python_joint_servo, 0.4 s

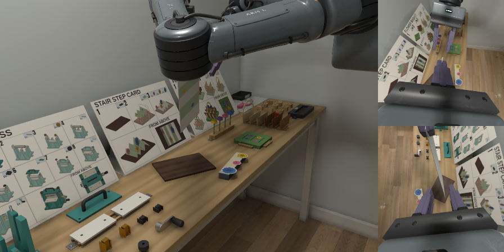R joints 83 32 -79 97 -60 5 -126, 536 9 1171, 12 62 -77, 97 9 22, 40. L joints 67 56 -56 112 -58 14 -125, 511 113 1231, 21 -78 -60, -97 -9 -22, 0. Torso joints 626. Base. Camera -124 979 1396, 57 -74 -35, -80 -60 -3
right.servo_j([1.447, 0.567, -1.374, 1.688, -1.052, 0.095, -2.193])
right.gripper.move(0.040)
left.servo_j([1.169, 0.984, -0.978, 1.948, -1.015, 0.240, -2.184])
left.gripper.move(0.000)
torso.move(0.626)
base.move(0.000, 0.000, 0.000)

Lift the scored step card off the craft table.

right.servo_j([1.444, 0.568, -1.386, 1.690, -1.039, 0.093, -2.196])
left.servo_j([1.166, 0.989, -0.994, 1.948, -0.998, 0.238, -2.191])
torso.move(0.657)
